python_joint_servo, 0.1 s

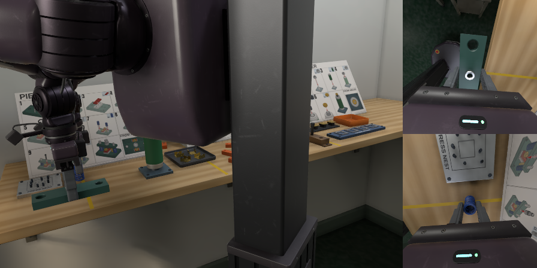R joints 95 8 -120 68 -64 15 92, 559 -56 40, 0 0 -100, 87 -50 0, 30. L joints 103 37 -114 131 -71 -3 64, 326 120 92, 0 0 -100, 88 -47 0, 48. Torso joints 781. Base. Camera -301 493 399, 55 -79 -28, -83 -56 -5
right.servo_j([1.665, 0.138, -2.102, 1.187, -1.116, 0.269, 1.608])
right.gripper.move(0.030)
left.servo_j([1.804, 0.638, -1.991, 2.292, -1.238, -0.044, 1.120])
left.gripper.move(0.048)
torso.move(0.781)
base.move(0.000, 0.000, 0.000)

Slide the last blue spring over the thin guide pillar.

right.servo_j([1.661, 0.134, -2.104, 1.179, -1.115, 0.271, 1.604])
right.gripper.move(0.000)
left.servo_j([1.809, 0.639, -1.986, 2.295, -1.242, -0.037, 1.123])
left.gripper.move(0.038)
